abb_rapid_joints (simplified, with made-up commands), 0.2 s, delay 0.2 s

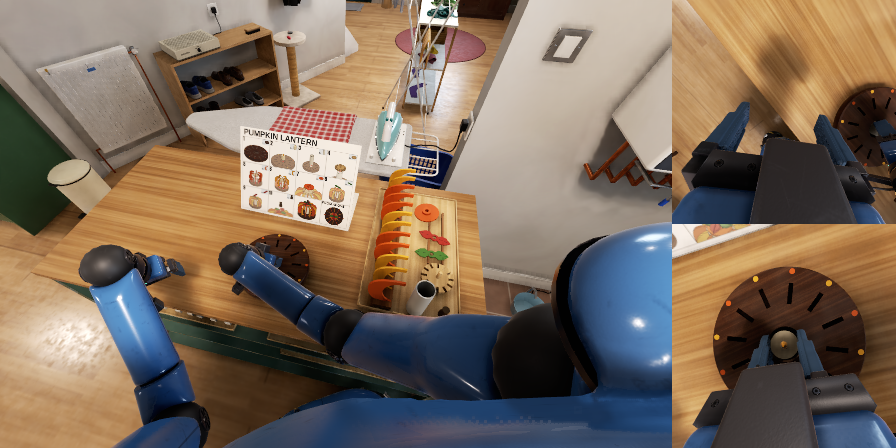R joints -38 28 65 -29 -85 75, 580 39 911, 40 -30 -86, -59 -81 0, 36. L joints 12 11 115 0 -104 0, 536 312 1029, 37 8 -93, 21 -98 0, 94. Torso joints 764. Base. Camera 100 -22 1682, 58 -18 -80, -30 -95 0
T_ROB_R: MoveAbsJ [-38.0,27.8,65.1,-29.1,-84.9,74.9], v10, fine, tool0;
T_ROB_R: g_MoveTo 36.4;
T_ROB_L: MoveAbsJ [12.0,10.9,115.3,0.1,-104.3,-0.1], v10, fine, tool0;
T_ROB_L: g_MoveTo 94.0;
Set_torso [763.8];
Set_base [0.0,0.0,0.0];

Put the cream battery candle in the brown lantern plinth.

T_ROB_R: MoveAbsJ [-38.0,28.3,64.1,-28.8,-84.6,75.0], v30, fine, tool0;
T_ROB_R: g_MoveTo 59.5;
T_ROB_L: MoveAbsJ [12.2,11.1,114.9,0.3,-104.2,-0.2], v20, fine, tool0;
Set_base [-0.1,-0.2,-0.1];
